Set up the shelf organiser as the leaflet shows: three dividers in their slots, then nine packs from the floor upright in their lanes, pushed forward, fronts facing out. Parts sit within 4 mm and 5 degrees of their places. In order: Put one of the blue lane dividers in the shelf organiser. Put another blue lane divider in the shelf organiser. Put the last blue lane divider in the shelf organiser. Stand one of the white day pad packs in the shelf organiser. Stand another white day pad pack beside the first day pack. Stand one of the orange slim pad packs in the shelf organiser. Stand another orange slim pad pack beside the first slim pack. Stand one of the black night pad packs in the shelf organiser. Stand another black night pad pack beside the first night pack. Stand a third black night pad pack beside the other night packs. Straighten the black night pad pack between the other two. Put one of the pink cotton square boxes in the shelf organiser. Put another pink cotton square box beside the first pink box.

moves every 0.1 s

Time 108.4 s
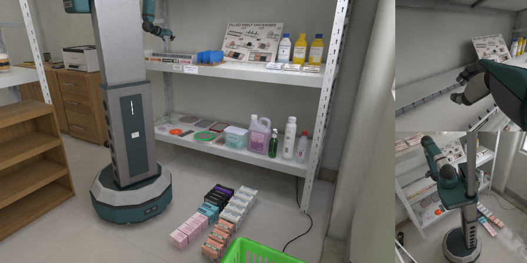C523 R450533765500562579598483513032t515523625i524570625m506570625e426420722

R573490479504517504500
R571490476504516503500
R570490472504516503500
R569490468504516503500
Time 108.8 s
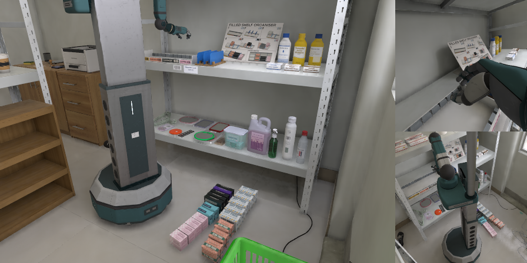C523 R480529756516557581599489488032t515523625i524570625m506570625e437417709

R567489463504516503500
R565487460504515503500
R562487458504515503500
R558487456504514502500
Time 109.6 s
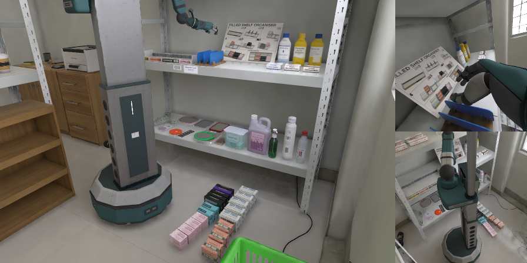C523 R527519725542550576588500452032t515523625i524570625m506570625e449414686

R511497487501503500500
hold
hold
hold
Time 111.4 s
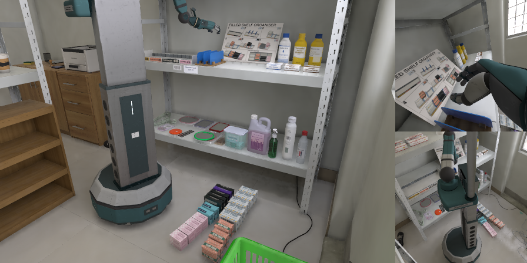C523 R530518721544549575586500449032t515523625i524570625m506570625e448414684

Re495503498
Re494503498
Re494503498
Re494503498
Re494502498
Re494502498
Re494502498
Re494502498
Re494502498
Re494502498
Re494502498
Re494502498
Re494502498
Re494502498
Re494502498
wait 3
R500503500
R500506500e500506500
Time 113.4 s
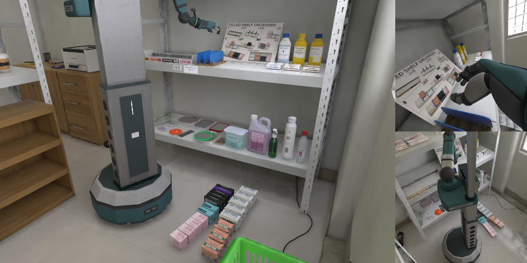C523 R530519721544549575586500449032t515523625i524570625m506570625e448415684

R500509500e499510500
R500512500e499513500
R500515500e500515500
R500519500e500519500
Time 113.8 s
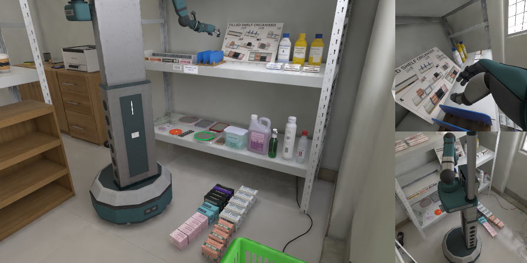C523 R530524721544549575586500449032t515523625i524570625m506570625e448420684

R500522500e500522500
R500524500e501524500
R500526500e502525501
R500523500e501523500
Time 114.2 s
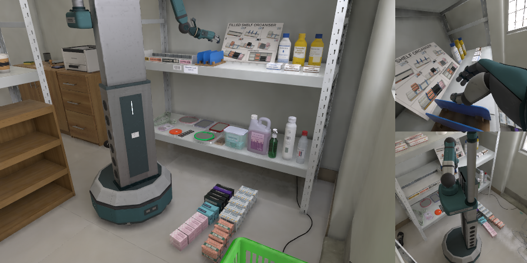C523 R530535721544549575586500449032t515523625i524570625m506570625e448430684

R500522500e500522500
R499521499e500521500
R499520499e500520500
R500520500e500520500
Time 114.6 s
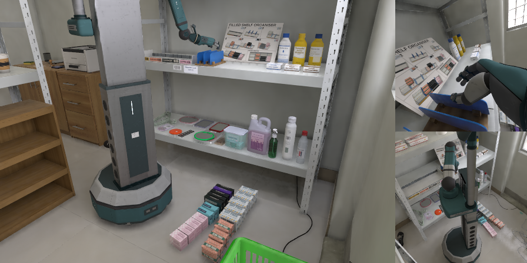C523 R530544721544549575586500449032t515523625i524570625m506570625e449439684

R500520500e500520500
R500519500e500519500
R500518500e500519500
R500518500e500519500
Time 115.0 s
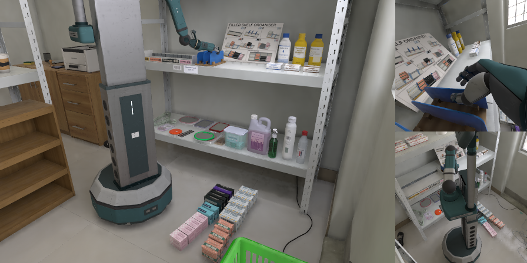C523 R530552721544549575586500449032t515523625i524570625m506570625e449448684

R500519500e500519500
R500519500e500519500
R500519500e500520500
R500520500e500520500
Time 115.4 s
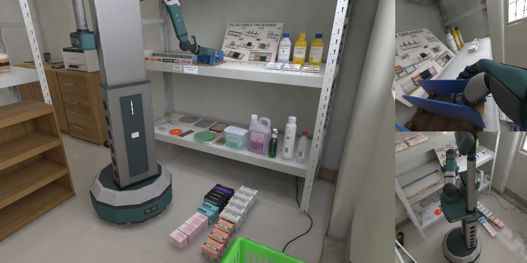C523 R530560721544549575586500449032t515523625i524570625m506570625e449456684

R500520500e500520500
R500520500e500520500
R500520500e500520500
R499520499e500520500
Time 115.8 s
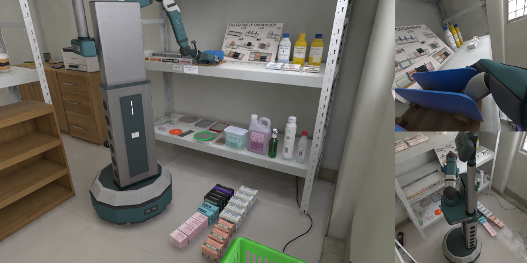C523 R530567721545548575586499449031t515523625i524570625m507568624e448464684

R498527500m499502501e501523500
R498534501m498503502e501525501
R498542501m496504503e503530501
R504503502500500501500t497497500m494505504e498500499
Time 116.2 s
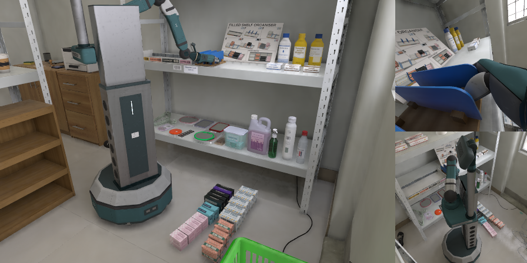C523 R530569721547545576586495449027t518527624i524570625m512568622e447470684

Rt496495500m492505505e501493500
Rt496494500
Rt498498500m499500500
Rt495498500m500498499
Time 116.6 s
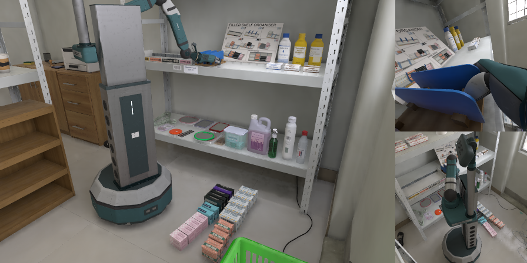C523 R531569722546546576586496449033t518524624i524570625m505573627e448468684

R500501500
R500499500t495499500m501497499
R499495499t496500500
R498489499t498505500i500498500m501496499
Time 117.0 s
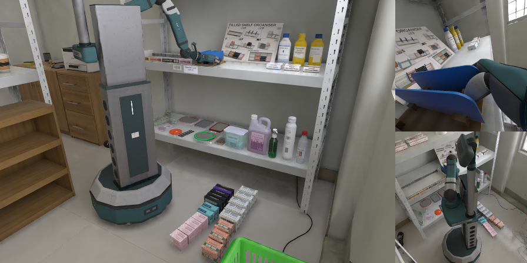C523 R531568722546546576586497449033t515523624i524570625m506572626e447467684

R498483499t500500501i500500501m501499499
R497478498t501499500m501500500
R497474498499500501500i500501500
R497469499499500502500
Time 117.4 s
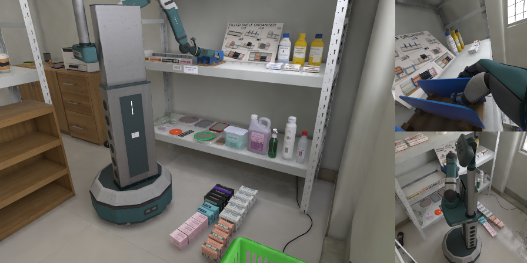C523 R530559721546547575586497449031t515524624i524570626m507570625e443459682

R497465499499500503500
R494461498499500503500
R490457496
R486452493500500501500
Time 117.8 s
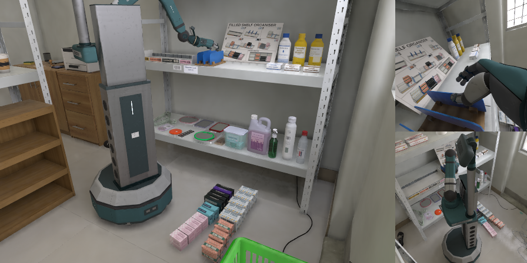C523 R527543720545549575586499449032t515523624i524570625m507570625e433446679

R482449492500500501500
R479446491500500501500
R478444491
R480443492500500500500
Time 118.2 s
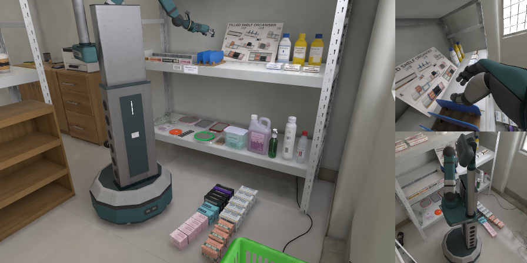C523 R519520715545550574586500448032t515523624i524570625m507570625e415430672

R482442493
R485441494
R486441495500500500500
R488444495
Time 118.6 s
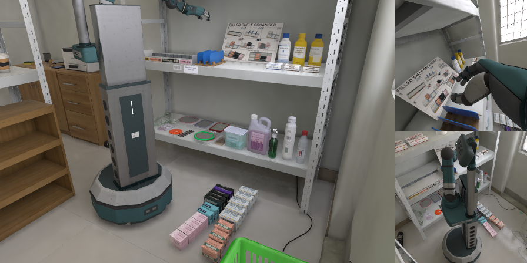C523 R512495712545550574585500448032t515523624i524570625m507570625e394421665

R490453496
R493467498
R496480499
R499491500500500500500
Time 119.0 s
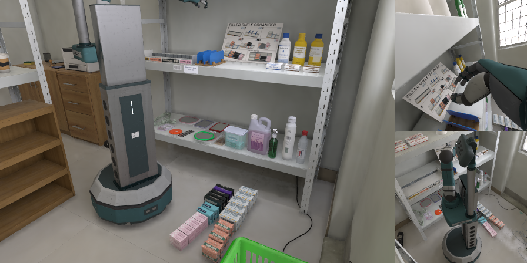C523 R509479711546550574585500448032t515523624i524570625m507570625e383418662

hold
hold
R500500500
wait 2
R500503500
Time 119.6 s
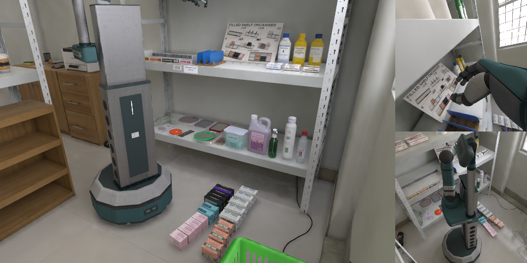C523 R509479711546550574585500448032t515523624i524570625m507570625e383418662

R500508501e500507500
R500513501e500514500
R500517500e499519500
R500521500e500520500
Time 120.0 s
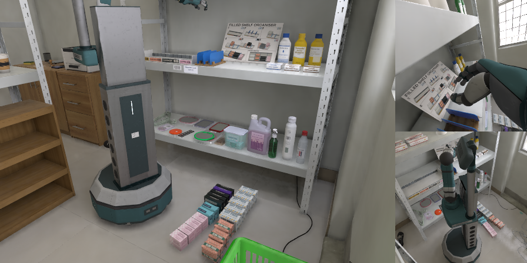C523 R509484711545550574585500448032t515523624i524570625m507570625e383423662

R500525500e502521500
R500526500e502521501
R500523500e501521500
R500522500e500521500
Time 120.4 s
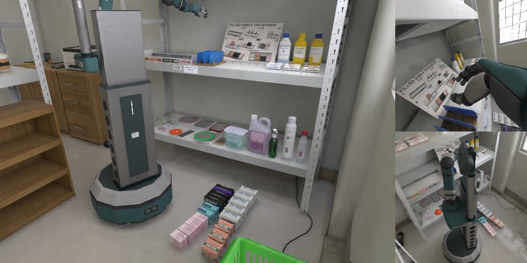C523 R509495711545550574585500448032t515523624i524570625m507570625e384432662

R500520500e499521500
R500520500e499521500
R500521500e500521500
R500522500e500521500
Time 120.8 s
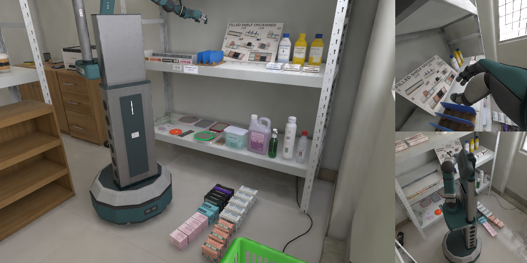C523 R509504711545550574585500448032t515523624i524570625m507570625e384442662

R500521500e500521500
R500521500e500521500
R500520500e499521500
R500521500e500521500
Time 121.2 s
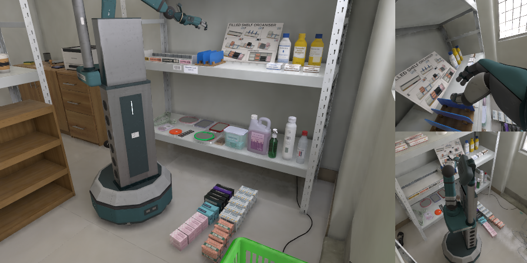C523 R509513711545550574585500448032t515523624i524570625m507570625e384451662

R500519500e499520500
R500520500e500520500
R500521500e500521500
R500521500e500521500
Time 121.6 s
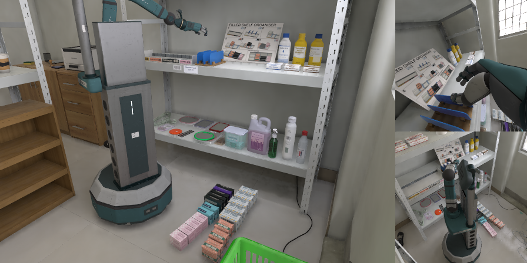C523 R509522711545550574585500448032t515523624i524570625m507570625e384459662

R500520500e499521500
R500520500e499521500
R500521500e500521500
R500521500e500521500
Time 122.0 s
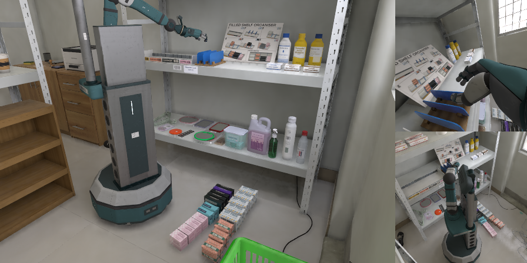C523 R509531711546550574585500448032t515523624i524570625m507570625e384469662

R500522500e500521500
R500520500e499521500
R500515500e497521499
R500510500e497516499
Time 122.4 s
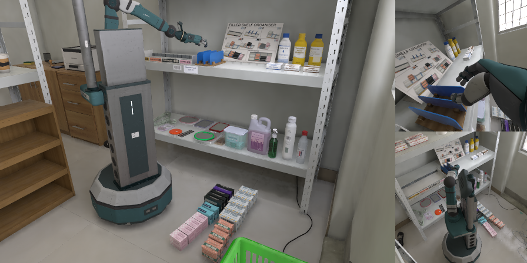C523 R509539711545550574585500448032t515523624i524570625m507570625e383478662

R500506500e499508500
hold
R500501500
hold
hold
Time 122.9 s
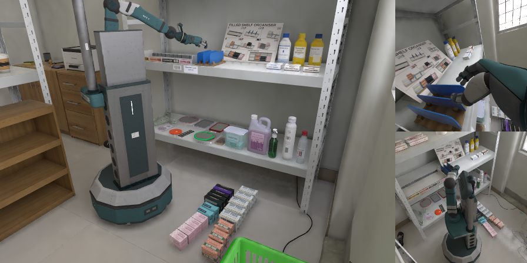C523 R509540711545550574585500448032t515523624i524570625m507570625e383480662

R505501503
R512501506
R523502511500499500500
R531502515
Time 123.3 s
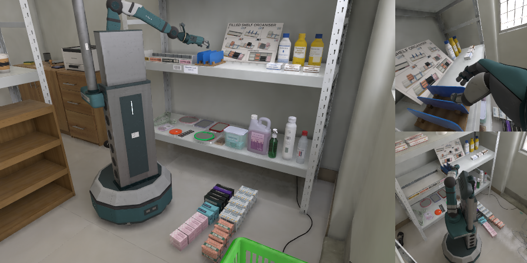C523 R514540714545550574586500448032t515523624i524570625m507570625e388481664

R535503517500499500500
R534503516
R526502512
R517501507500500500500
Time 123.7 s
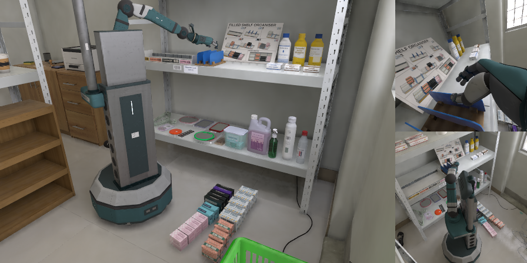C523 R527542720544550575586500449032t515523624i524570625m507570625e401484668

R508500503
hold
R500500500
hold
hold
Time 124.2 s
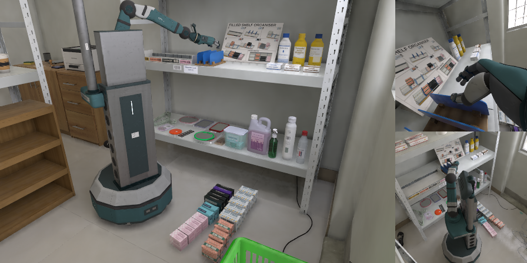C523 R529542721544550575586500449032t515523624i524570625m507570625e403485669

R500504500
R500508500
R501513500501500499500
R501518501
